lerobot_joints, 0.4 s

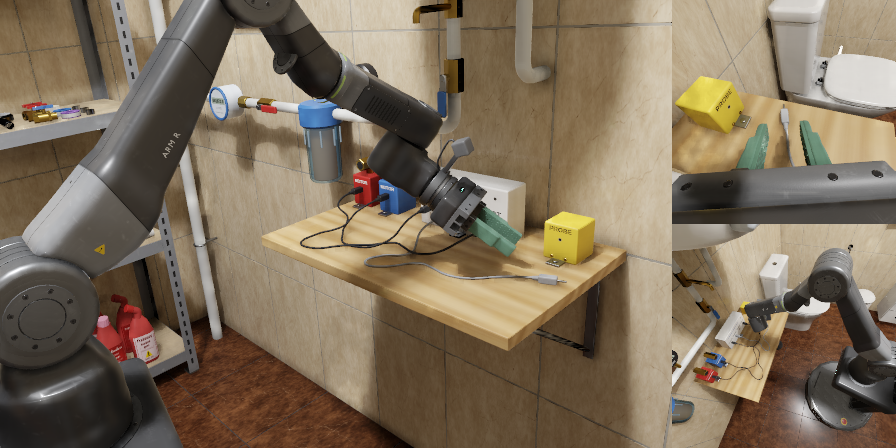R joints -8 52 68 112 -54 105, 718 -50 64, 46 -69 -56, -83 -55 0, 36. Torso joints 345. Base. Camera 102 -662 445, 43 83 -37, 87 -49 -8
{"j1.pos": -8.1, "j2.pos": 52.3, "j3.pos": 68.2, "j4.pos": 112.0, "j5.pos": -53.6, "j6.pos": 105.4, "grip.pos": 33, "t1.pos": 345.1, "forward.pos": 0.0, "left.pos": 0.0, "turn_left.pos": 0.0}

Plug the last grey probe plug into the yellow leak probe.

{"j1.pos": -4.5, "j2.pos": 56.5, "j3.pos": 65.4, "j4.pos": 109.1, "j5.pos": -49.4, "j6.pos": 105.7, "grip.pos": 33, "t1.pos": 345.1, "forward.pos": 0.0, "left.pos": 0.0, "turn_left.pos": 0.0}
